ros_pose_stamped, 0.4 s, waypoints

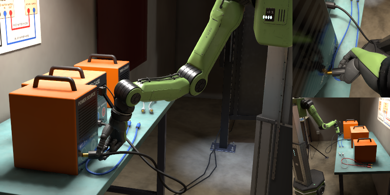R 530 -354 58, 70 -12 -70, -70 -30 -65, 17, tips 3 30 123, 21 60 125, 5 64 126, -10 43 56. Base. Camera 1327 613 588, -70 -66 -27, -69 72 1
pose: {position: {x: 0.5298, y: -0.3542, z: 0.0583}, orientation: {x: -0.730, y: 0.563, z: -0.343, w: 0.179}}
gripper: {position: 0.0172}
thumb: {thumb_x: 0.0032, thumb_y: 0.0297, thumb_z: 0.1225}
index: {index_x: 0.0213, index_y: 0.0600, index_z: 0.1254}
middle: {middle_x: 0.0054, middle_y: 0.0638, middle_z: 0.1257}
ring: {ring_x: -0.0101, ring_y: 0.0432, ring_z: 0.0565}
base: {forward: 0.0000, left: 0.0000, turn_left: 0.000}

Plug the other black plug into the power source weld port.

pose: {position: {x: 0.5336, y: -0.3504, z: 0.0603}, orientation: {x: -0.724, y: 0.567, z: -0.347, w: 0.187}}
gripper: {position: 0.0017}
thumb: {thumb_x: 0.0190, thumb_y: 0.0676, thumb_z: 0.1059}
index: {index_x: 0.0199, index_y: 0.0394, index_z: 0.1172}
middle: {middle_x: 0.0050, middle_y: 0.0428, middle_z: 0.1161}
ring: {ring_x: -0.0100, ring_y: 0.0425, ring_z: 0.0559}
base: {forward: 0.0001, left: 0.0000, turn_left: 0.001}
